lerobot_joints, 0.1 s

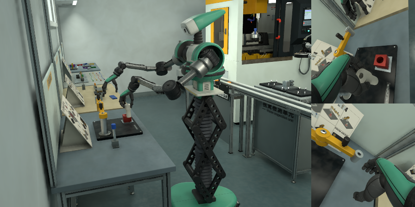R joints 41 49 -29 82 48 -67 14, 588 -378 226, 0 -1 -100, 100 -2 0, 70, tips 15 4 124, 21 89 125, 4 90 125, -12 90 122, -28 91 109. L joints 54 9 -68 82 39 -64 21, 486 -123 166, -1 2 -100, -72 69 2, 35, tips 15 -22 124, 21 -71 125, 4 -73 126, -12 -65 122, -28 -66 109. Torso joints 426. Base. Camera 673 1885 717, -18 -95 -26, -98 20 -5
{"right_j1.pos": 41.0, "right_j2.pos": 49.3, "right_j3.pos": -29.0, "right_j4.pos": 81.7, "right_j5.pos": 48.1, "right_j6.pos": -67.0, "right_j7.pos": 14.0, "right_grip.pos": 73, "right_thumb_x.pos": 14.9, "right_thumb_y.pos": 4.3, "right_thumb_z.pos": 124.4, "right_index_x.pos": 20.7, "right_index_y.pos": 89.5, "right_index_z.pos": 125.4, "right_middle_x.pos": 3.6, "right_middle_y.pos": 89.8, "right_middle_z.pos": 125.3, "right_ring_x.pos": -12.2, "right_ring_y.pos": 90.1, "right_ring_z.pos": 121.7, "right_little_x.pos": -27.7, "right_little_y.pos": 91.2, "right_little_z.pos": 108.5, "left_j1.pos": 53.7, "left_j2.pos": 8.8, "left_j3.pos": -67.7, "left_j4.pos": 82.1, "left_j5.pos": 38.7, "left_j6.pos": -64.1, "left_j7.pos": 21.5, "left_grip.pos": 36, "left_thumb_x.pos": 14.8, "left_thumb_y.pos": -22.1, "left_thumb_z.pos": 124.0, "left_index_x.pos": 20.7, "left_index_y.pos": -71.2, "left_index_z.pos": 125.3, "left_middle_x.pos": 4.0, "left_middle_y.pos": -72.5, "left_middle_z.pos": 125.6, "left_ring_x.pos": -12.4, "left_ring_y.pos": -64.7, "left_ring_z.pos": 121.7, "left_little_x.pos": -27.9, "left_little_y.pos": -66.5, "left_little_z.pos": 109.1, "t1.pos": 425.6, "forward.pos": 0.0, "left.pos": 0.0, "turn_left.pos": 0.0}

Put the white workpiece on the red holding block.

{"right_j1.pos": 41.0, "right_j2.pos": 49.3, "right_j3.pos": -28.9, "right_j4.pos": 81.8, "right_j5.pos": 48.1, "right_j6.pos": -66.9, "right_j7.pos": 14.1, "right_grip.pos": 73, "right_thumb_x.pos": 14.8, "right_thumb_y.pos": 4.1, "right_thumb_z.pos": 124.4, "right_index_x.pos": 20.7, "right_index_y.pos": 89.8, "right_index_z.pos": 125.4, "right_middle_x.pos": 3.7, "right_middle_y.pos": 89.7, "right_middle_z.pos": 125.2, "right_ring_x.pos": -12.1, "right_ring_y.pos": 90.1, "right_ring_z.pos": 121.7, "right_little_x.pos": -27.6, "right_little_y.pos": 91.4, "right_little_z.pos": 108.5, "left_j1.pos": 57.3, "left_j2.pos": -0.9, "left_j3.pos": -68.7, "left_j4.pos": 69.5, "left_j5.pos": 43.6, "left_j6.pos": -60.1, "left_j7.pos": 12.3, "left_grip.pos": 21, "left_thumb_x.pos": 17.6, "left_thumb_y.pos": -55.5, "left_thumb_z.pos": 112.8, "left_index_x.pos": 19.9, "left_index_y.pos": -49.7, "left_index_z.pos": 119.1, "left_middle_x.pos": 4.8, "left_middle_y.pos": -57.6, "left_middle_z.pos": 120.7, "left_ring_x.pos": -12.4, "left_ring_y.pos": -64.7, "left_ring_z.pos": 121.7, "left_little_x.pos": -27.9, "left_little_y.pos": -66.3, "left_little_z.pos": 109.1, "t1.pos": 425.3, "forward.pos": -0.1, "left.pos": -0.2, "turn_left.pos": 0.0}
